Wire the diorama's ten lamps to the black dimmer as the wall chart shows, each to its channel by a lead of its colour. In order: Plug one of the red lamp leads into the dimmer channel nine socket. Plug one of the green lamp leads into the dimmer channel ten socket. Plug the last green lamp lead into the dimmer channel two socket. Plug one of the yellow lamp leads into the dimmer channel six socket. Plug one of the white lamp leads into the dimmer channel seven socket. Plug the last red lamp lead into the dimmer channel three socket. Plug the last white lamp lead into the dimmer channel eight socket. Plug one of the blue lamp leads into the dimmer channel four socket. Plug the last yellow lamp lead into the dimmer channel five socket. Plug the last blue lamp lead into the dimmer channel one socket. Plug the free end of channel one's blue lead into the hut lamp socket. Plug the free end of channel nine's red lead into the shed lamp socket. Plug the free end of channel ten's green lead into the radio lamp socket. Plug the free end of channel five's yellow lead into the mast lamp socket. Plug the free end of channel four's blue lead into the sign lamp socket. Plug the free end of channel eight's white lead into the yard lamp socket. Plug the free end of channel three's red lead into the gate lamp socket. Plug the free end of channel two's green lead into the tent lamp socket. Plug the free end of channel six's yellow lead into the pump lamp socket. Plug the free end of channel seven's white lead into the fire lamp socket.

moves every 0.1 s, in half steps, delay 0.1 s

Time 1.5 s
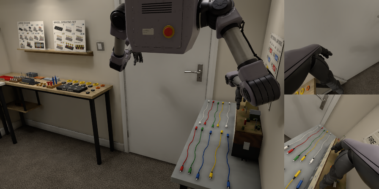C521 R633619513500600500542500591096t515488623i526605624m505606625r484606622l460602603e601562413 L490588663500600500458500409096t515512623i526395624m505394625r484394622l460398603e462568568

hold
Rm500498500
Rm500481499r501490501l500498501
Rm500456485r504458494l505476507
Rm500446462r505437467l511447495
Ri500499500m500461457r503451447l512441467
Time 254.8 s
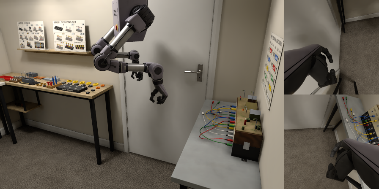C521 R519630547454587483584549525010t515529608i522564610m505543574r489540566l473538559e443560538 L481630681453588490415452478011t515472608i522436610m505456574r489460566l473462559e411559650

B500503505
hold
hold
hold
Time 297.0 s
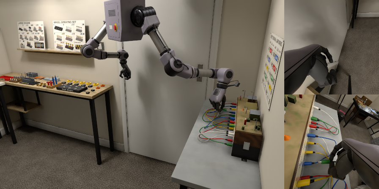C521 R621639533527596509421527445000t514537608i521551610m505545564r488542557l472540552e548570543 L455630689457588479423452458011t515472608i522436610m505456574r489460566l473462559e395559642

R533506483t502507497i499492495
R526502488t502508497m500500499r500501499
R517500493t502507497
R512498495t502505498i500495497
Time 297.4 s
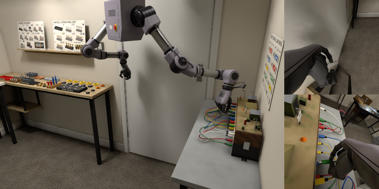C521 R627640530527596509421527445000t514537608i521551610m505545563r488543556l472540551e555568547 L455630689457588479423452458011t515472608i522436610m505456574r489460566l473462559e395559642

R509498496
R509498496m500500501r500499501
R511498496l500500501
R511498496i499494496
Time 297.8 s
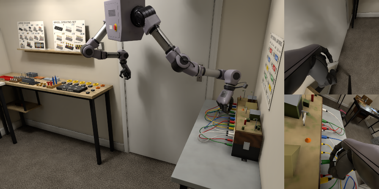C521 R628640530527596509421527445000t514537608i521551611m505545563r488543556l472540551e557567548 L455630689457587479423452458011t515472608i522436610m505456574r489460566l473462559e395559642

Rt502506497i499493495
R506496496t503507497i500492495m500500499l500500499
Ri499491494r500501499
Rt503508496i499490493
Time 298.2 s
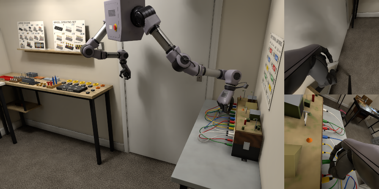C521 R629640530527596509421527445000t514538608i521552611m505545563r488542557l472540551e558566549 L455630689457587479423452458011t515472608i522436610m505456574r489460566l473462559e395559642

Rt503509496i499489493
hold
R511498496
R515498496
R517496497
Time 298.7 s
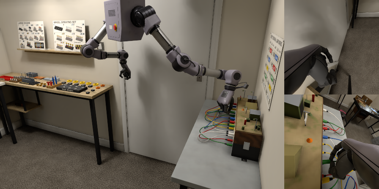C521 R629640529527596509421527445000t513539608i521552611m505545563r488543556l472540551e558566549 L455630689456587479423452458011t515472608i522436610m505456574r489460566l473462559e395559642

R518492496
R519492494
R519490494
R520490496
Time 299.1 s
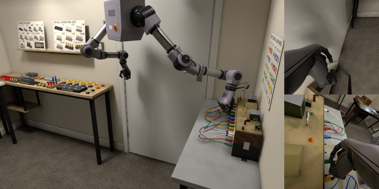C521 R630641529526596509421527445000t512540608i521552611m505545563r488543556l472540551e560565551 L455630689456587479423452458011t515472608i522436610m505456574r489460566l473462559e395559642

hold
R515490496
R515488496
hold
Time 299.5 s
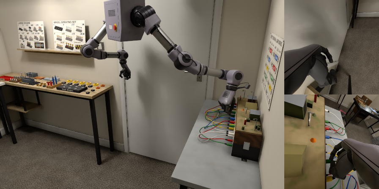C521 R631640529527596509421527446000t513540608i521552611m505545563r488543556l472540551e561564551 L455630689456587479423451458011t515472608i522436610m505456574r489460566l473462559e395559642

hold
hold
R505494498500500500500i499488492
R497498501t504503497i500493494m500499502r500499502l500499502
R497500501t503495500i501503497m500499506r500497506l500499504
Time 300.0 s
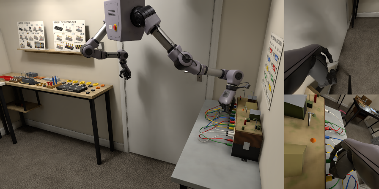C521 R631640529526596509420527446000t513539608i521553611m505545563r488543556l472540551e560565551 L455630689457587479423452458011t515472608i522436610m505456574r489460566l473462559e395559642

R496496503t502490502i501511499m500498508r500499507l501498508
R487478507500498500500t501490502i501512500m500499508r500499506l501498506
R468462515500492500500t501493501m500500506r500499505l500499504
R444462535498474499500t500498499i500503500
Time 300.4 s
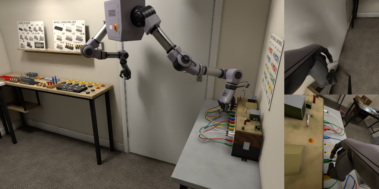C521 R629637530527596509421527445008t515529609i522563609m505543572r489541564l473537559e554567545 L456630689457588479423452458011t515472608i522436610m505456574r489460566l473462559e395559642

R434470556495456497500
R454484573495444493500
R486494580492438489500i500499500
R512500582489438486500
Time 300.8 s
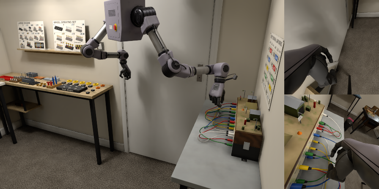C521 R619631540527596513440527424010t515529608i522565609m505543574r489540566l473538559e541573540 L455630689456587479423451458011t515472608i522436610m505456574r489460566l473462559e395559642

R521502582488438485500
R524500581488438485500
R526500582488438483500
R526502582488438483500
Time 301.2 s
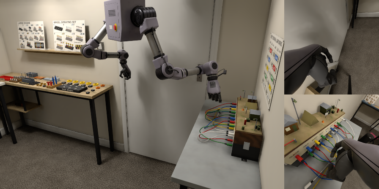C521 R622631558529594518483523404010t515529608i522564609m505543574r489540566l473538559e533580553 L455630689456587479423452458011t515472608i522436610m505456574r489460566l473462559e395559642

R525502580488440483500
R525502580488438483500
R525508580488438483500
R523534574490444484500
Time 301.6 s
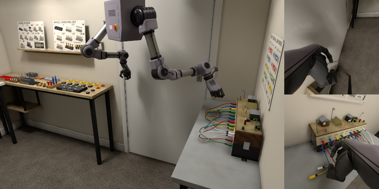C521 R628631575530592524530514406010t515529608i522564609m505543574r489540566l473538559e527584563 L455630689456587479423452458011t515472608i522436610m505456574r489460566l473462559e395559642

R519560561493454487500
R508590533496470491500
R493602501500488496500
R479582474
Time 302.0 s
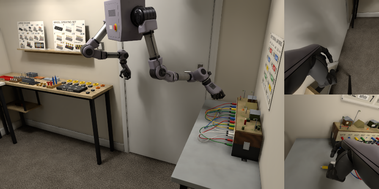C521 R632646588529591528561505421010t515529608i522564609m505543574r489540566l473538559e525585570 L455630689457588479423452458011t515472608i522436610m505456574r489460566l473462559e395559642

R474546462
R481520470
R493508487500500500500
R500502500
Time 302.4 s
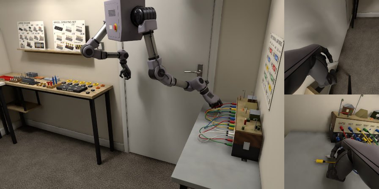C521 R628655582530591529561505421010t515529608i522564609m505543574r489540566l473538559e523585567 L455630689457587478423452458011t515472608i522436610m505456574r489460566l473462559e395559642

hold
hold
hold
R500500500
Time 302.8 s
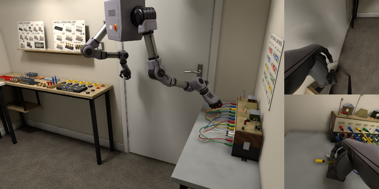C521 R628655582530591529561505421010t515529608i522564609m505543574r489540566l473538559e523585567 L455630689457587479423452458011t515472608i522436610m505456574r489460566l473462559e395559642

hold
hold
hold
hold
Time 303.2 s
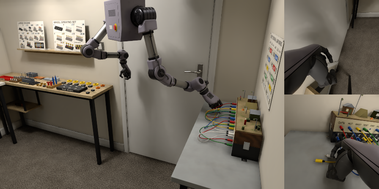C521 R628655582530591529561505421010t515529608i522564609m505543574r489540566l473538559e523585567 L455630689457588479423452458011t515472608i522436610m505456574r489460566l473462559e395559642

hold
hold
R511514514500502500500t500498500i500502500
R521526530500504500500t500495500i500506500
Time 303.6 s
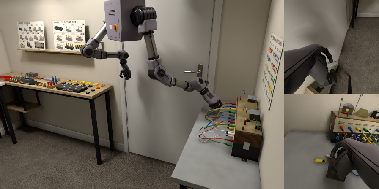C521 R628655582530591528561505421010t515529608i522564609m505543574r489540566l473538559e523585567 L455630689457587479423452458011t515472608i522436610m505456574r489460566l473462559e395559642

R525532539501506498500t500492501i501509500
R521534535500506500500t500490501i501510500
R513532522t500492500i501508500
R506526510
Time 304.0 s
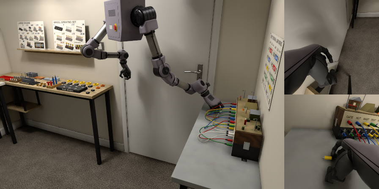C521 R633663590531591527558505419025t515519609i523574610m505543574r489540566l473538559e531584576 L455630689457588479423452458011t515472608i522436610m505456574r489460566l473462559e395559642

R496516494
R492506489
R489504486t500499500
R488504485
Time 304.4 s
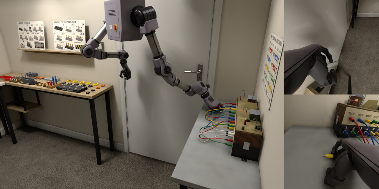C521 R632665589531591527558505419029t516516608i524577609m505543574r489540566l473538559e533583577 L455630689457588479423452458011t515472608i522436610m505456574r489460566l473462559e395559642

hold
R494504495
Ri500501501
Rt499500500
Rt499501501i500499501
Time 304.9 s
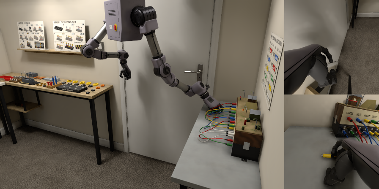C521 R632665588531591527558505419030t516515608i524577609m505543574r489540566l473538559e532583576 L456630689457588479423452458011t515472608i522436610m505456574r489460566l473462559e395559642

R496506498502500501500t499505500i499495500
R496506498503500504500
Ri500495500
R496506500503500504500t500505500i500496500
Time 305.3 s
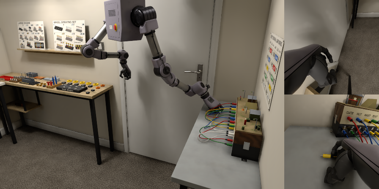C521 R632665588530591528558506419023t516519608i523573609m505543574r489540566l473538559e532583576 L456630689457588479423452458011t515472608i522436610m505456574r489460566l473462559e395559642

R496506500503500504500i500496501
R496508500503500504500i500496501
R496508500503502504500t500502500i500496501
R493508501502500505500t500502500i500496501
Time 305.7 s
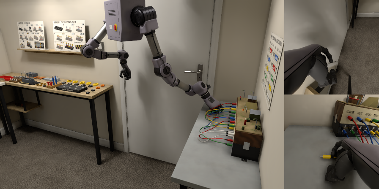C521 R632665587529591530558508419017t516524608i523568609m505543574r489540566l473538559e533583576 L456630689457588479423452458011t515472608i522436610m505456574r489460566l473462559e395559642

Rt500502500i500496501
Rt499503500i499496501
Rt499503500
Rt500503500i500496501
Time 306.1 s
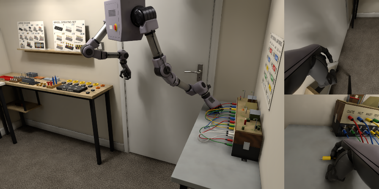C521 R632665587528591530558509419013t516526608i523565609m505543574r489540566l473538559e533583576 L456630689457588479423452458011t515472608i522436610m505456574r489460566l473462559e395559642

Ri500496501
Rt500503500i500496500
Rt500503500i500496500
Rt500503500i500496500
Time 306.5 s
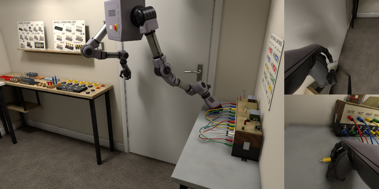C521 R632665587528591530558509419008t516529608i522561609m505543574r489540566l473538559e533583575 L456630689457588479423452458011t515472608i522436610m505456574r489460566l473462559e395559642

Rt500503501i500496501
Rt499503501i499496501
Rt499503501i499496501
Rt499504500i499496500
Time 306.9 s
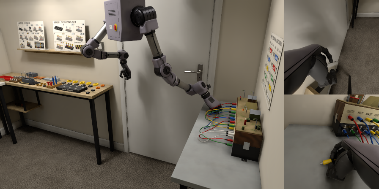C521 R632665588528591530558509419003t516532608i522556609m505543574r489540566l473538559e533583576 L456630689457588479423452458011t515472608i522436610m505456574r489460566l473462559e395559642

Rt499499500i500500501
Rt500503499i500497498m500500499r500500499l500500499
Rt500507498i499494497m500500497r500500497l500500497
Rt500510497i499492496
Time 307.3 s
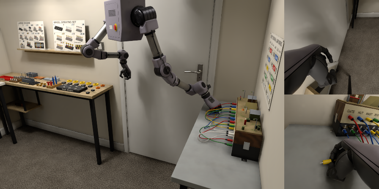C521 R632665588527591530558510419001t516533607i522554608m505543574r489540565l473538559e533583576 L456630689457588479423452458011t515472608i522436610m505456574r489460566l473462559e395559642

Rt500509497m500500497r500500497l500500498
Rm500500497r500500497l500500498
Rt501509497m500500497r500500497l500500498
Rm500500497r500500497l500500498
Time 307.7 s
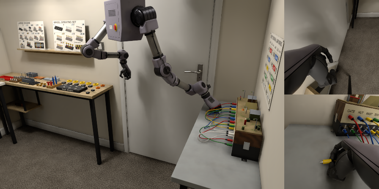C521 R631665588527591530558510419000t516534607i521553608m505543569r489540561l473538555e533583576 L456630689457588479423452458011t515472608i522436610m505456574r489460566l473462559e395559642

hold
R498500499500500500500m500500497r500501497l500501498
hold
Ri499492496m500500497l500501498
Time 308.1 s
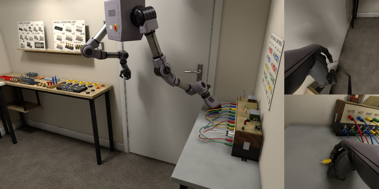C521 R631665588527591530558510419000t516534608i521553609m505543566r488541558l473538553e533583576 L455630689457588479423452458011t515472608i522436610m505456574r489460566l473462559e395559642

Rm500501498r500501499
R500500500
Rm500501499r500501499l500501499
hold
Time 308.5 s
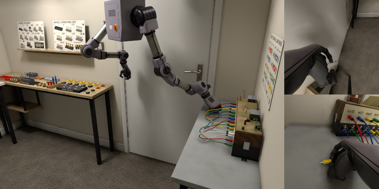C521 R631665588527591530558510419000t515534608i521553609m505544564r488542556l473539552e533583576 L455630689457588479423452458011t515472608i522436610m505456574r489460566l473462559e395559642

hold
Ri499493496r500501500
R498502499t501504499i500497498
R496506498t500499500i500499500r500499500
